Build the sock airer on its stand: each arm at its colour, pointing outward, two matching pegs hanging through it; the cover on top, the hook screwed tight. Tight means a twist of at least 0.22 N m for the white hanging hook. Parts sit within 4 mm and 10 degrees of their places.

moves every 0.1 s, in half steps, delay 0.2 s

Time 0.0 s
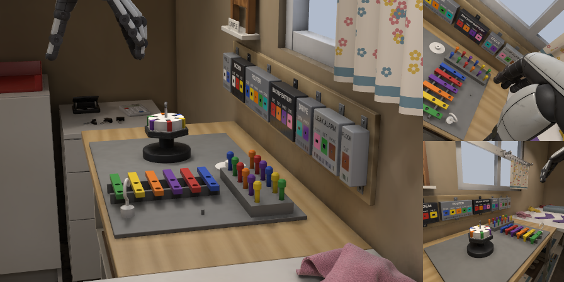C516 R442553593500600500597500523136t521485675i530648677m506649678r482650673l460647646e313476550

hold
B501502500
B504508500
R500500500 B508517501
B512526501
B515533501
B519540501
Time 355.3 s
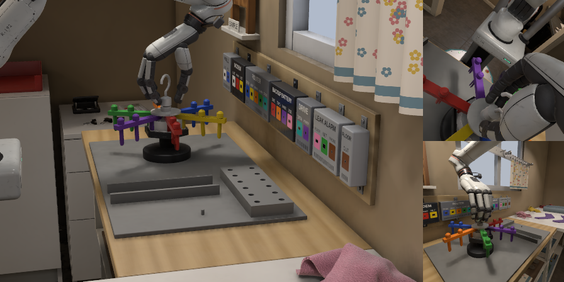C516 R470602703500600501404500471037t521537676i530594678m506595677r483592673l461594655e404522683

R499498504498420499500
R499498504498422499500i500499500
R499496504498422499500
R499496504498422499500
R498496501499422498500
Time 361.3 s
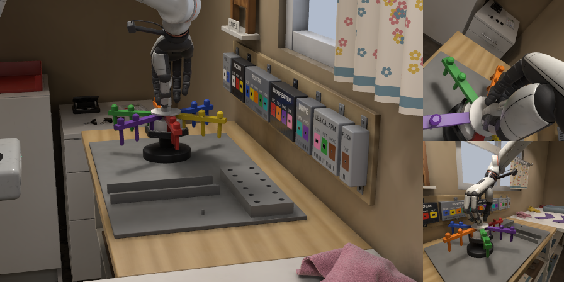C516 R468603704498600499488501599018t521549675i530586678m506592678r482584673l461587655e383506667

R499498502499580496500
R499498502499578496500
R500498500499568496500
R500498500501558498500
R500498500499552498500
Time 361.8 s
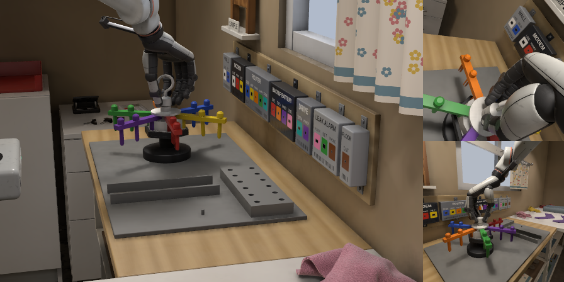C516 R467603705498600500558501582018t522550675i530586678m505592678r482584673l461586655e360500666

R501498498499546498500
R501498498499540498500
R501498498499538498500
R501498498499536498500
R501500498499536498500
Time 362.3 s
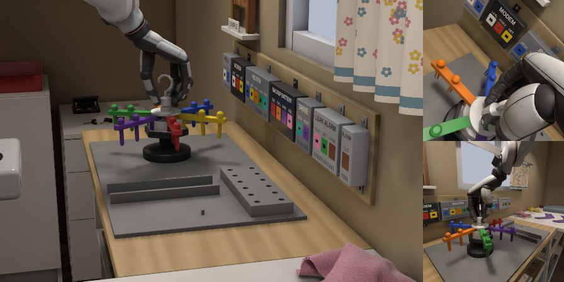C516 R467603706498600501587501549018t522550675i530586678m505592678r482584673l461586655e349499665

R501500498498536499500
R501498498498536499500
R501500498498536499500
R501500498498536499500
R501500496498542499500
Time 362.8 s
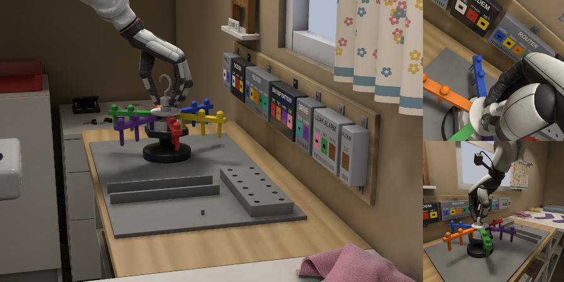C516 R468603706499600501598500517018t522550675i530586678m505592678r482584673l461586655e346499664

R503500497500546500500
R503500497500548500500
R503500497498558501500
R502500499498572501500t499512496i499491497m501494498
R502502499498578501500
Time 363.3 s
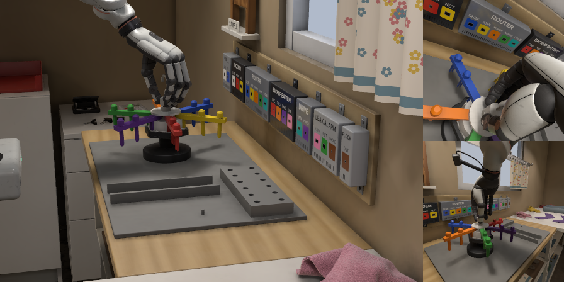C516 R469603706500600502597500475018t522549676i530586678m505591678r482584673l461586655e349499665

R503502497498578501500
R503502497499576502500
R501502496499578502500
R501502496499578502500
R499502496499578502500
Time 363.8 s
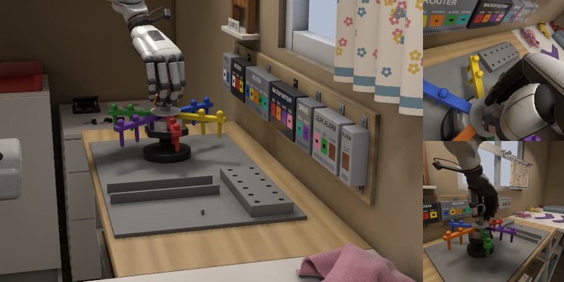C516 R470603706501600501556500417018t520549675i530585677m506591678r482584673l461586655e364501675

R500502494499578502500t502513497i500493498
R500502494499578502500
R498502493501578502500
R498500493501580502500t502515496m500494498
R498500493501578502500
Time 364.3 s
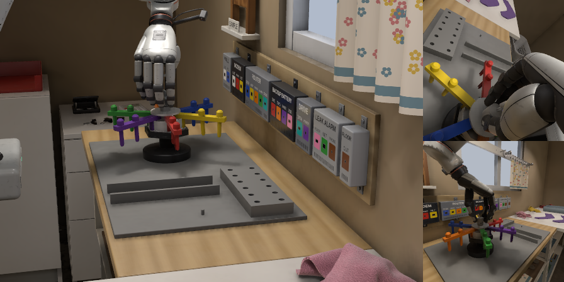C516 R471603705502600500486500401018t520548676i530585677m506591678r482584673l461586655e382509686

R498502493501578502500
R496502493501578502500
R495500495501576502500
R493500494504578501500
R493500496504578501500
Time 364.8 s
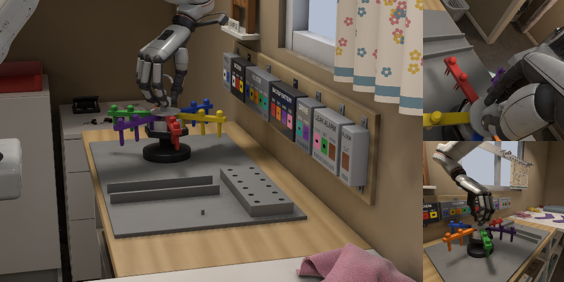C516 R471603704501600498423500437018t520549676i530584677m506591678r482584673l461586655e398519688

R493500496504578501500
R495500496504578501500t503515495i499493498m500493497r500499500l500499500
R492500498504574501500
R494500498504562499500
R496498499504538499500
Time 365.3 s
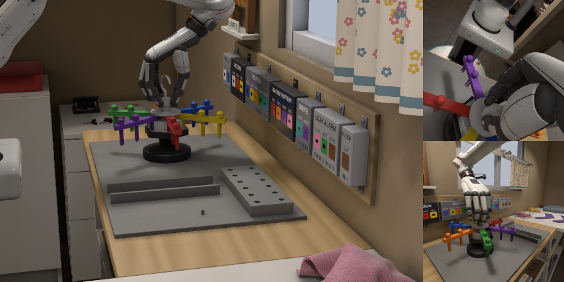C516 R470603703500600498400500504017t520549676i530584677m506591678r483583673l461586655e405522681

hold
hold
Rt502509498i499496499m501494499
hold
hold
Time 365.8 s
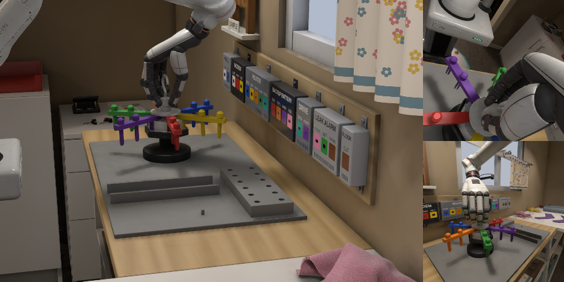C516 R469603703500600499404500527017t521549676i530584678m505591678r483583673l461585655e404520677

Rt501505499i500497500m500497499
Rt500501500i500499500m500500499
Rt500499500i500501500m500501500r500501500l500501500
Ri500502499m500502499r500502500l500502500
Rt500498499i500503499m500502499r500503500l500503500
Rt500497500i500503500m500503500r500504500l500504500
Rt500490500i500511500m500508500r500512500l501511500
Ri500512500m500506500r500512500l501512500
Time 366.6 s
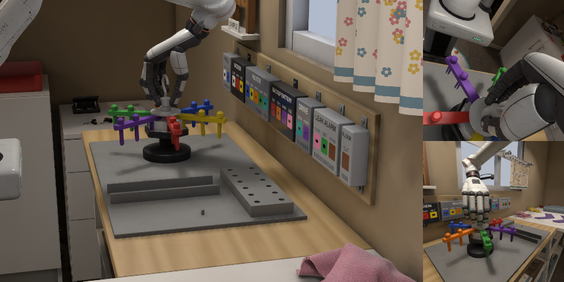C516 R469603703500600499404500527023t521546676i530587677m506593677r482585673l460588655e404520677

Ri500508500m500502500l500510500
Rt500497500m500498500
Ri500499500
hold
R498500499500486500500i500499500
R500498500500458500500
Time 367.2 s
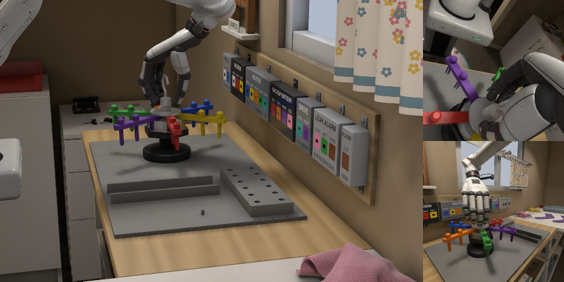C516 R469603703500600500404500527040t521536676i530598678m506598678r482598673l461601655e404520677

R502498501498434499500
R504498501498424499500
R501500502498422499500
R501500502498422499500
R501498502498422499500
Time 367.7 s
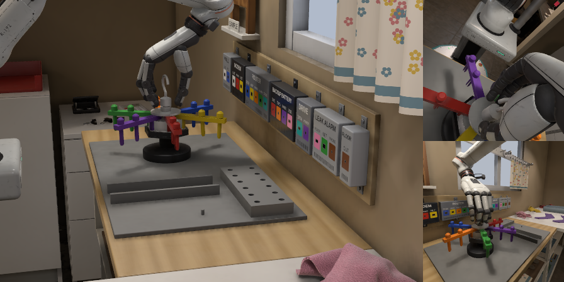C516 R470603703500600500401500485040t521536676i530597678m506597678r482598673l461601655e405522682

R501498502498422501500
R499496502498422499500
R499498502498422499500
R498496501498422499500
R499496504498422499500
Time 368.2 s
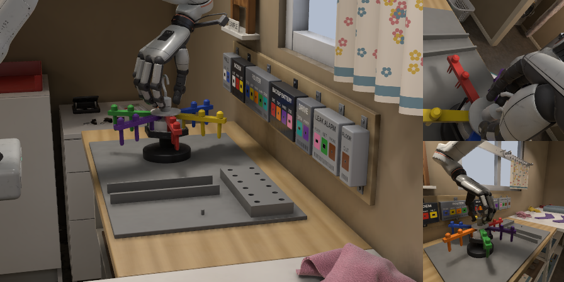C516 R471603704500600500437501422040t521536676i530597678m506597678r482598673l461601655e396517688

R497496503501422498500
R498498501501422498500
R496496501501422498500
R495496503500422500500
R494496500501422498500
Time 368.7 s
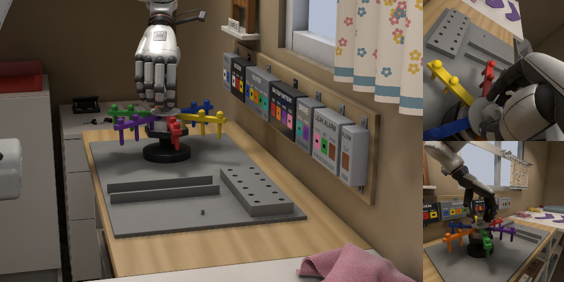C516 R471603705500600501506501400040t521536676i530597678m506597678r482598673l461601655e380508685

R494496500501422498500
R494496500501422498500
R494498500501422498500
R494498498501422498500
R493496496502420499500
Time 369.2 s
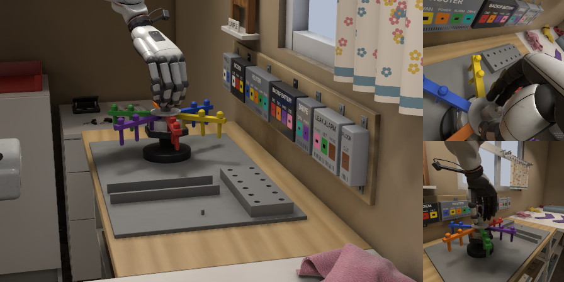C516 R470603706499600500571501430040t521536676i530597678m506597678r482598673l461601655e362501673

R495496496502430499500
R497496497502446499500
R497498497502452499500
R497496497502456499500
R497496495502462499500
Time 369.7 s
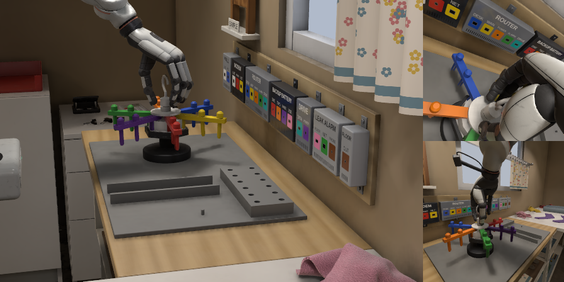C516 R468603706499600500599501489040t521536676i530597678m506597678r482598673l461601655e349499665

R499496496502464499500
R499498496502464499500
R499498496502466501500
R499498496502466501500
R501498498502464501500
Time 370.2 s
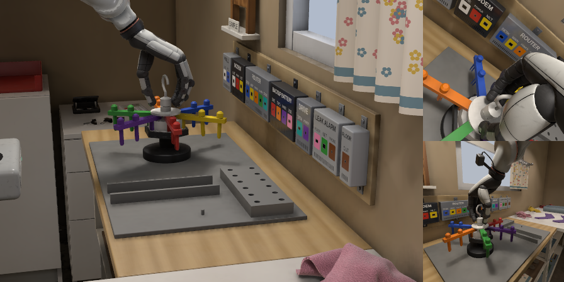C516 R468603706499600500596501527040t521536676i530597678m506597678r482598673l461601655e346499664

R499498498502464501500
R499498496502464501500
R499498496502460501500
R499498496502454501500
R499500496502448501500
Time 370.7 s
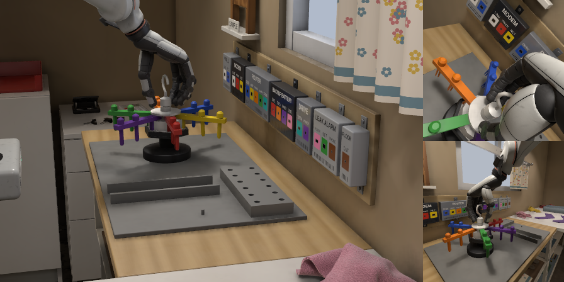C516 R467603705499600500581501558040t521536676i530597678m506597678r482598673l461601655e350499665

R499500496502440501500
R499500496501430502500
R502500494501424502500
R502500494501424502500
R500500494499422504500
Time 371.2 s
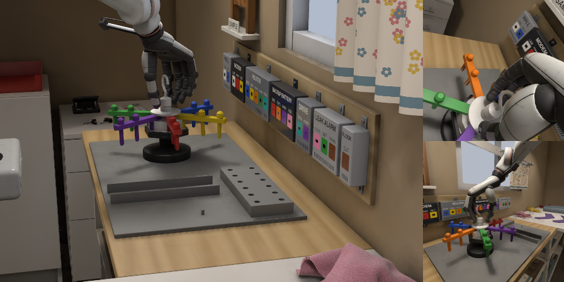C516 R467603705501600500540500592040t521536676i530597678m506597678r482598673l461601655e363501666

R502500494499422504500
R504500495499426504500
R501500496499430504500
R501500498499452504500
R499500498499480504500
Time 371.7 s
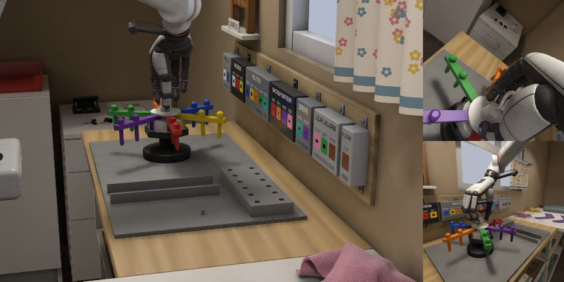C516 R468603703501600500469500595040t521536676i530597678m506597678r482598673l461601655e385507667

hold
hold
Rt500499500i500501500r500499500l500499500
Rt500504500i500497500m500496500r500494500l500495500
hold
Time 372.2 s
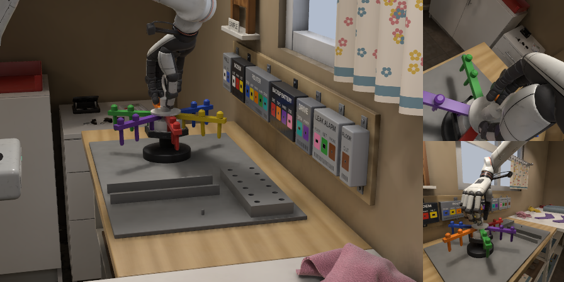C516 R468603703500600500449500586040t521536676i530597678m506597678r482598673l461601655e391510668

R498498499m500495500r500494500l500495500
R498498499500498500500t500503500i500497500m500495500r500494500l500494500
Rt500503500i500497500r500494500l500494500
R498500499m500501500r500494500l501494500
Rt500503501i500497501m500501500r500494500l501494500
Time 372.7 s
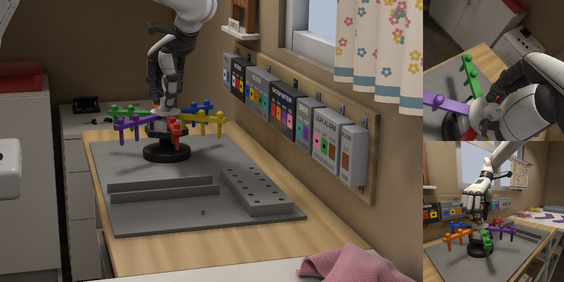C516 R468603703499600500449500586031t521540676i530594678m506592678r482590673l460595655e391511668

Rt500503501i500497501r500494500l500494500
Rt500504500i500496500r500494500l500494500
Rt500506500i500494500r500494500l500494500
Rt500506500i500498500r500494500l500494500
R498498499500506500500t500501500r500499500
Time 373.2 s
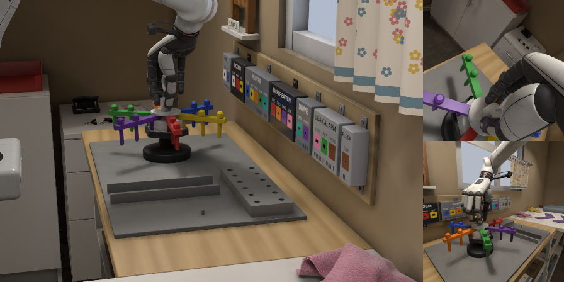C516 R468603703499600500448500586025t521545677i530589679m506593678r482581673l461585655e392511668

R498500499500530500500t501506498i499496498m500498499r500508499l500506499
R496500501500556500500t501512496i499492497m500496499
R496498501501572498500t502517494i499490496m500495498l500507500
R498496501501578498500
R497496503501578498500i499490497m500494498r500499500
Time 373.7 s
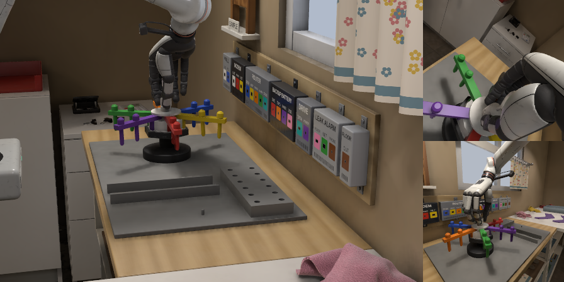C516 R468603704498600499468500595019t521549676i530587678m505592678r482583672l461585655e387508667

R497496503499578496500l500499500
R499496502499576496500t501515496
R499496502499576496500m501495499
R500496500499566496500
R500496500499556496500
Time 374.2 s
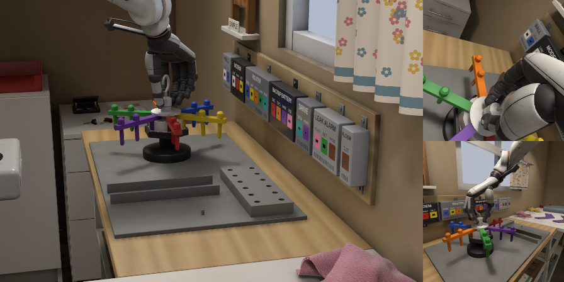C516 R467604705497600500540501592017t522550676i530586678m505591677r482583672l461586655e365501666

R500498500499552498500
R500498500499546498500
R500498500499540498500
R501498498499536498500
R501498498500536500500
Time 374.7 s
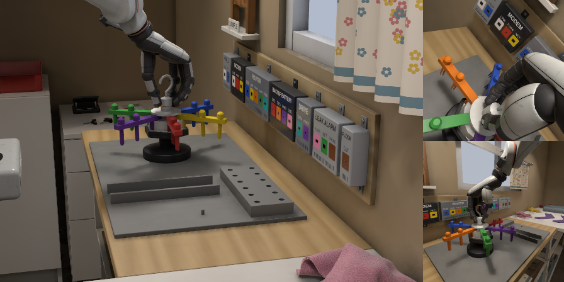C516 R468603706499600501581501558018t521550676i530587678m506592678r482583672l461586655e351499665

R500500500500536500500
R500500500498536499500
R500498500498536499500
R502498499500536500500
R502498499500538500500
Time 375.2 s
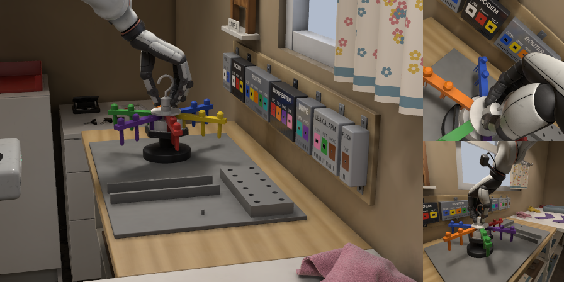C516 R468603706499600501596500527018t521550676i530587678m506592678r482583672l461586655e346499664

R501498498498542499500
R501498498498544499500
R502498499498548499500
R504500499500560500500
R504500499500570500500
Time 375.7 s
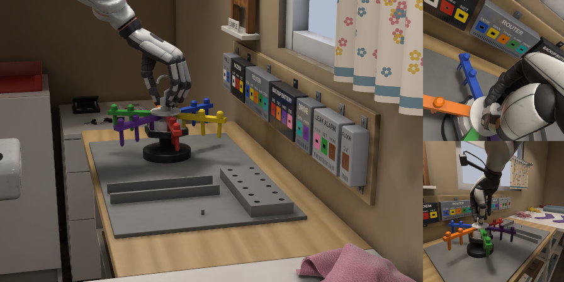C516 R468603706500600501600500490017t521550676i530586678m506592678r482583672l461586655e348499664

R505500497498578501500
R505500497498578501500
R503500497499578502500
R503500497499578502500
R501500496499578502500
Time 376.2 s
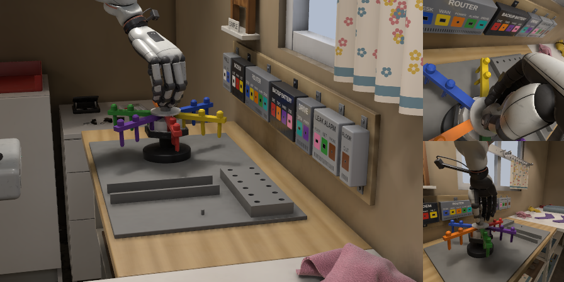C516 R470603706501600501573500432017t521550676i530586678m506591678r482583672l461586655e360500672

R501500496499578502500i499491498m500493497
R502500494499578502500
R502500494499576502500
R500500494501578502500
R498500493501578502500
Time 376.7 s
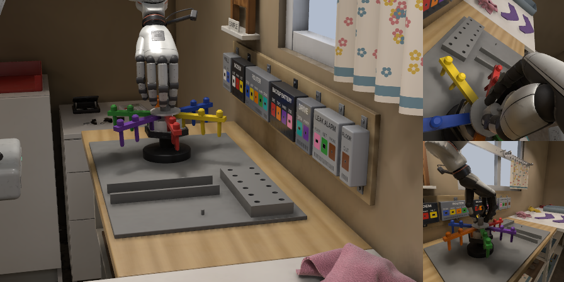C516 R471603706502600500508500400017t521550676i530586678m505591678r482583672l461586655e379507685

R498500491501576502500
R498500493501578502500
R496500493502578501500
R495500495502576501500
R495498495502576501500
